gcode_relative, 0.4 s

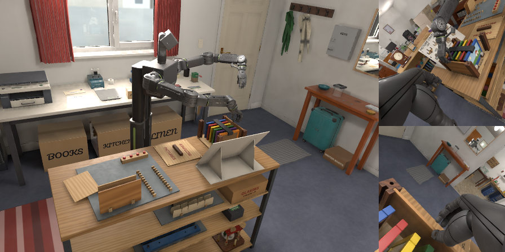R 650 21 172, 3 -1 -100, 57 82 1, 13, tips 12 27 105, 18 52 105, 4 52 105, -11 53 102, -23 54 92. L 591 321 340, 0 0 -100, -37 93 0, 81, tips 13 10 103, 18 -89 104, 3 -90 105, -11 -90 102, -24 -88 86. Base. Camera 875 -1785 1079, -26 83 -48, 93 35 9

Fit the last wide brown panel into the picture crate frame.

T1 G91 G1 X0.4 Y-0.4 Z20.6 A0.0 B0.0 C0.0 S29.7
T1 M100 (thumb) 0.0 -6.1 0.0
T1 M100 (index) 0.0 5.9 0.0
T1 M100 (middle) 0.0 6.0 0.0
T1 M100 (ring) 0.0 6.0 0.0
T1 M100 (little) 0.0 6.1 0.0
